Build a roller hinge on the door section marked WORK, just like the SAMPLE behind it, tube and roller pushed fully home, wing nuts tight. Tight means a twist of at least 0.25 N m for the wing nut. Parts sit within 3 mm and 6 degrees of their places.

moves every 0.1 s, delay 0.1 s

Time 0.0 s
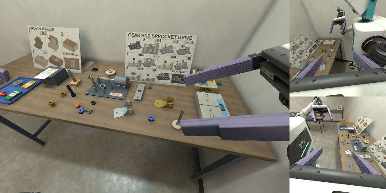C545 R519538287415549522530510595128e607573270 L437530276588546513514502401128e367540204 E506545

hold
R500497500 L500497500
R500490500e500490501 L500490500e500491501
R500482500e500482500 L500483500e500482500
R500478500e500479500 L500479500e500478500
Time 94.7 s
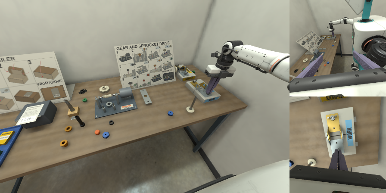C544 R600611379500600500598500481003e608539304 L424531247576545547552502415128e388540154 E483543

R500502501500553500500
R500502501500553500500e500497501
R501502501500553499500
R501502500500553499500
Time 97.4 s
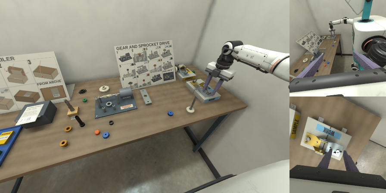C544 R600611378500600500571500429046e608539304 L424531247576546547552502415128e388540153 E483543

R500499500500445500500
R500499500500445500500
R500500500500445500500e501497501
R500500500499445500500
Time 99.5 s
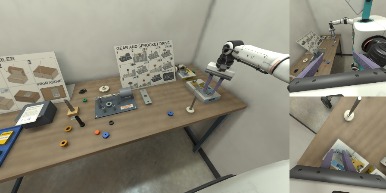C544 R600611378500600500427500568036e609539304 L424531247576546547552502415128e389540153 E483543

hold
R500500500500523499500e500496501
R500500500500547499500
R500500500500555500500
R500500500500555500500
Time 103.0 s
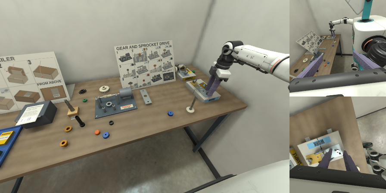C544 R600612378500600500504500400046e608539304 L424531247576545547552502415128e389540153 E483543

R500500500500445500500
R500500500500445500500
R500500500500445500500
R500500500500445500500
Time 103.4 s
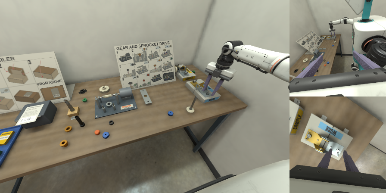C544 R600612378500600500584500446046e608539304 L424531247576545547552502415128e388540154 E483543

R500500500500445500500
R500500500500445500500e500498501
R500500500499446500500
R500500500500446500500
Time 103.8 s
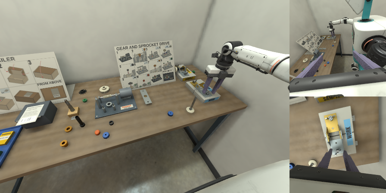C544 R600612378500600500599500517046e608539304 L424531247576545547552502415128e389540153 E483543

R500501500500445500500
R501500500500445500500
R500500500499445501500
R500500500499445500500
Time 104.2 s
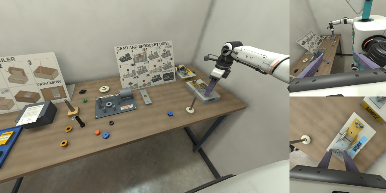C544 R600612378500600500543500590046e608540304 L424531247576545547552502415128e389540153 E483543

R499500500500445500500
R500500500500445500500
R501500500500445500500
R500500500500445500500e499497501 Le499500500
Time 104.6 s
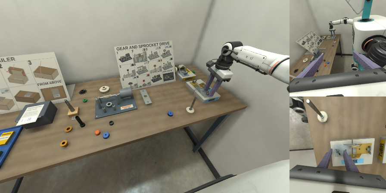C544 R600612378500600501470500596046e609540304 L424531247576545547552502415128e389540153 E483543

R500500500499449500460
R499499500500467500460
R500500500500487500460
R501500500500497500460
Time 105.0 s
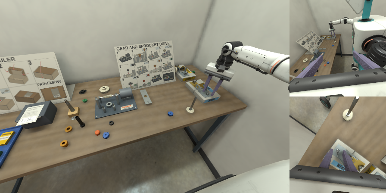C544 R600612378500600501427500568019e609539304 L424531247576546547552502415128e389541153 E483543

hold
hold
hold
hold
R500501500500523500500
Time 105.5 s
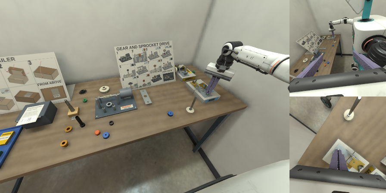C544 R600612378500600501427500568003e609539304 L424531247576546547552502415128e389541153 E483543

R500501500500547500500
R500501500500554500500
R500501500500555500500
R500501500500555500500
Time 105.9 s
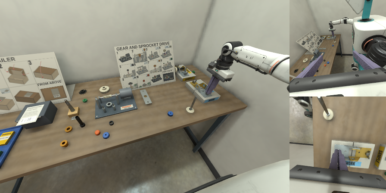C544 R600612378500600500507500600003e608540304 L424531247576545547552502415128e389541153 E483543

R500501500500555500500
R500501500500555500500
R500501500500555500500e501496500
R500501500500555500500
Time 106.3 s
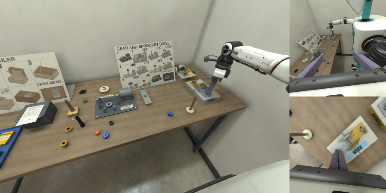C544 R600612378500600500572500569003e608539304 L424531247576546547552502415128e388541154 E483543

R500501500500555499500
R500501500500555499500
R500501500500555500500
R500501500500555500500
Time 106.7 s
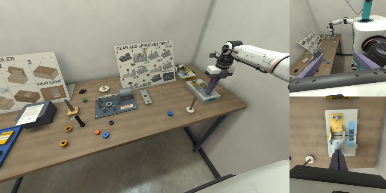C544 R600612378500600500598500481003e608539304 L424531247576545547552502415128e388540154 E483543

R500501500500555500500
R500501500500555500500
R500501500500555499500
R500501500500555499500
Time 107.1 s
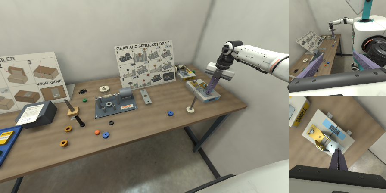C544 R600612378500600500559500419003e608539304 L424531247576545547552502415128e388540154 E483543

R500501500500555500500e501497500
R500501500500554499500
R500501500500555499500
R500501500500555500500
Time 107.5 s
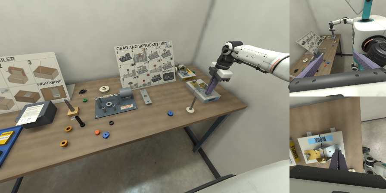C544 R600612378500600500479500402003e608538304 L424531247576545547552502415128e388540154 E483543

R500501500500551500540
R500501500500533500540
R500501500500514500540
R500501500499504500540
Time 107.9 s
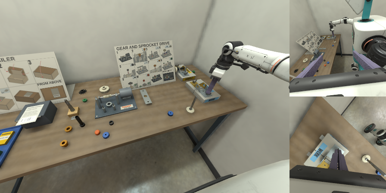C544 R600612378500600501433500426003e609538304 L424531247576545547552502415128e388540154 E483543

R500501500499500500540
R500500500500499500528
hold
hold
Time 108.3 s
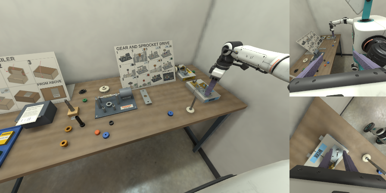C544 R600612378500600500433500426045e608539304 L424531247576545547552502415128e388540154 E483543

hold
hold
R500500500500477500500
R500500500500453500500
R500500500500446500500
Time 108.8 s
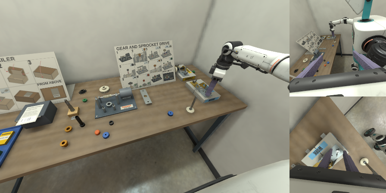C544 R600612378500600500463500407045e608539304 L424531247576545547552502415128e388540154 E483543

R500500500500445500500
R500500500500445500500
R500500500500445500500e501498500
R500500500500445500500
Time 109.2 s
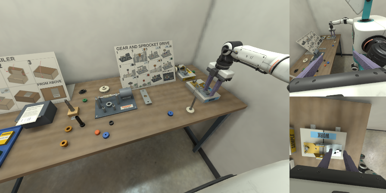C544 R600612378500600500545500411045e608539304 L424531247576546547552502415128e388540154 E483543

R500500500500445501500
R500500500500445500500
R501500500500445500500
R500500500500445500500
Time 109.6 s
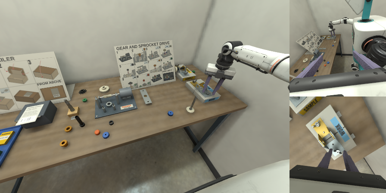C544 R600612378500600500597500476045e608539304 L424531247576546547552502415128e388540154 E483543

R500500500500445500500
R500500500500445500500
R500500500499445500500e499497501
R500500500499445500500
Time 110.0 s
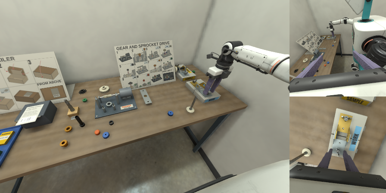C544 R600612378501600500582500557045e608539304 L424531247576545547552502415128e388540154 E483543

R500500501500445501500
R500501500500446501500
R500500500500446500500
R500499500500445500500
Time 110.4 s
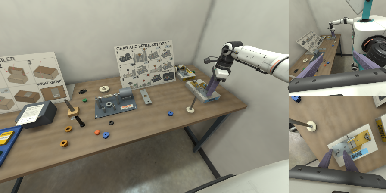C544 R600612378500600500512500599045e608539304 L424531247576546547552502415128e388540154 E483543

R500500500500445500500
R500501500500445500500
R500500500499448500460
R500500500499467500460
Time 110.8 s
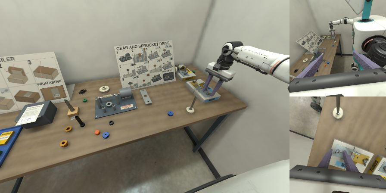C544 R600612378500600500434500575045e608540304 L424531247576546547552502415128e388540154 E483543

R499500500500487500460
hold
R500500500500499500490
R500500500500500500490
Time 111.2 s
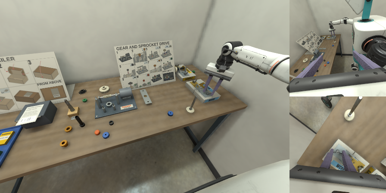C544 R600612378500600500426500567036e608540304 L424531247576546547552502415128e388540154 E483543

R500500500500500500490
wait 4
R500500500500524500500
R500500500500548500500e501496499
R500500500500555500500
R500500500500555500500
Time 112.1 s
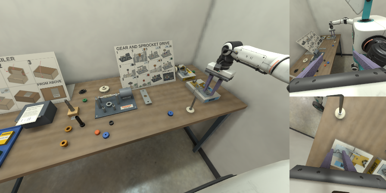C544 R600612378500600500474500597036e608539304 L424531247576546547552502415128e388540154 E483543

R500500500500555499500
R500500500500555499500
R500500500501555500500
R500500500501555500500
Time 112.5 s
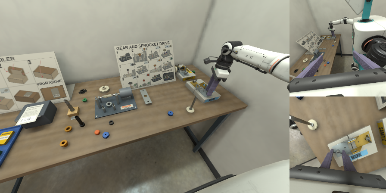C544 R600612378500600500547500588036e608539304 L424531247576546547552502415128e388540154 E483543

R500500500500555500500
R500500500500555499500
R500500500500555499500
R500500500500555499500e501496500
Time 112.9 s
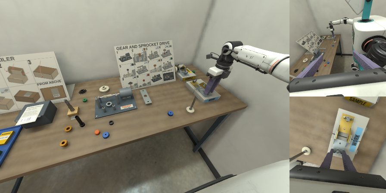C544 R600612378500600500597500523036e608539304 L424531247576546547552502415128e388540154 E483543

R500500500500555499500
R500500500500555499500
R500500500500555499500
R500500500500555499500
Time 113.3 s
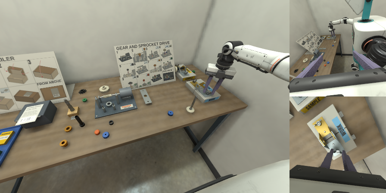C544 R600612378499600500575500434036e608538304 L424531247576546547552502415128e388540154 E483543

R500500500500555499500
R500500500500556499500
R500500500499556500500
R500500500500555500500
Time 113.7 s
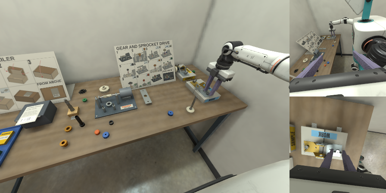C544 R600612378500600500509500400036e608539304 L424531247576546547552502415128e388540154 E483543

R500500500500555500500
R500500500500552500510e500497501
R500500500500533500500
R500500500500513500500
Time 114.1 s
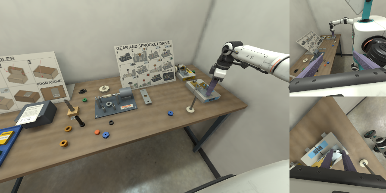C544 R600612378500600500434500425046e608538304 L424531247576545547552502415128e388540154 E483543

hold
hold
R500500500500500500500
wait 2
R500500500500477500500
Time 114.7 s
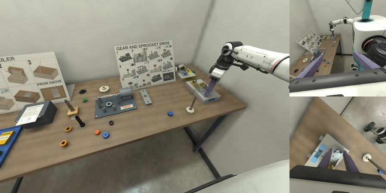C544 R600612378500600500432500427046e608538304 L424531247576546547552502415128e388540154 E483543

R500500500500453500500
R500500500499445500500
R500500500499445500500
R500500500500445500500
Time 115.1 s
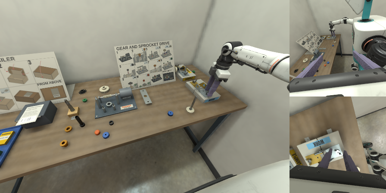C544 R600612378500600499503499400046e608539304 L424531247576546547552502415128e388540154 E483543

R500500500500445500500
R500500500500445501500
R500500500500445501500
R500500500500445500500e501497500
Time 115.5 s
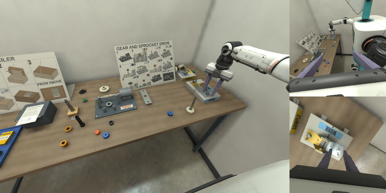C544 R600612378500600500577500437046e608539304 L424531247576545547552502415128e388540154 E483543

R500500500500445500500
R500499500500445500500
R500500500500445500500
R500500500500445501500
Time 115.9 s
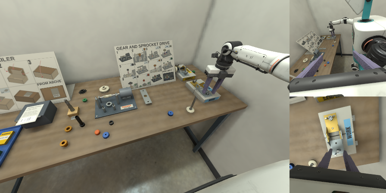C544 R600612378501600500599499517046e608539304 L424531247576546547552502415128e388540154 E483543

R500500500500445501500
R500500500500446500500
R500500500500446500500
R500500500500445500500
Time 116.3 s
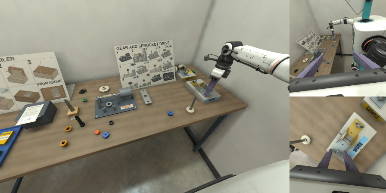C544 R600612378500600500553500585046e609539304 L424531247576545547552502415128e388540154 E483543

R500500500500445500500
R500500500499445500500e499497501
R500500500499445500500
R500500501500445500500
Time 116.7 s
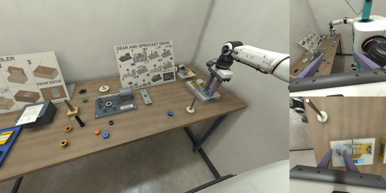C544 R600612378500600500471500596046e608539304 L424531247576546547552502415128e388540154 E483543

R500501500500449500460
R500500500500467500460
R500500500500486500460
hold
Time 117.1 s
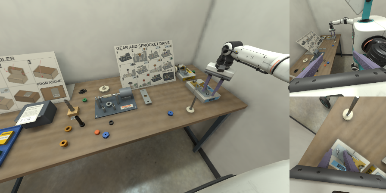C544 R600612378500600500427500568045e609539304 L424531247576545547552502415128e388540154 E483543

R500500500500500500460
R500500500500500500477
hold
hold
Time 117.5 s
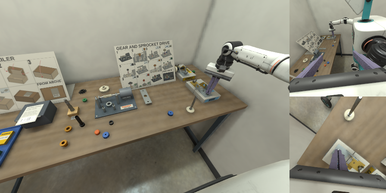C544 R600612378500600500426500568003e609539304 L424531247576546547552502415128e388540154 E483543

hold
R500500500500524500500
R500500500500548500500
R500500500500554500500
R500500500500555500500
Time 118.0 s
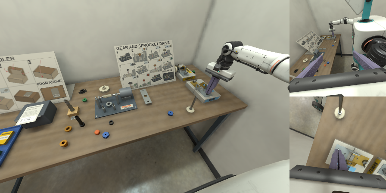C544 R600612378500600500465500594003e608539304 L424531247576546547552502415128e388540154 E483543

R500500500500555500500
R500500500500555500500e500496501
R500500500500555500500
R500500500500555499500
